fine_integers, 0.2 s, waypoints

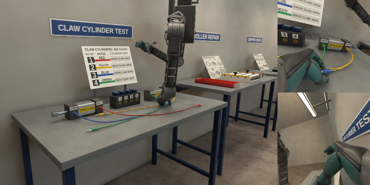R 300 118 395, -34 85 -41, 60 53 60, 96, tips 15 -12 123, 21 106 124, 4 106 125, -13 107 122. L 70 363 16, -29 -65 -70, -91 42 -1, 16, tips 15 -25 124, 15 -69 126, 6 -43 75, -10 -40 66. Base. Camera -112 1824 413, 25 -94 -21, -97 -26 1
30030,11757,39495,-5180,-21562,-11654,9600,1498,-1207,12306,2108,10570,12422,397,10637,12530,-1253,10675,12160,6970,36320,1586,13033,-20367,5537,1624,1516,-2489,12419,1496,-6901,12583,645,-4325,7450,-997,-4007,6607,0,0,0

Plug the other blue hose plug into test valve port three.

30004,11769,39493,-5183,-21556,-11652,9600,1492,-1200,12307,2113,10562,12425,393,10631,12533,-1256,10666,12164,5601,36953,1593,13046,-20353,5489,1600,1476,-2437,12389,1446,-6943,12511,640,-4332,7468,-953,-4069,6527,2,-1,-10
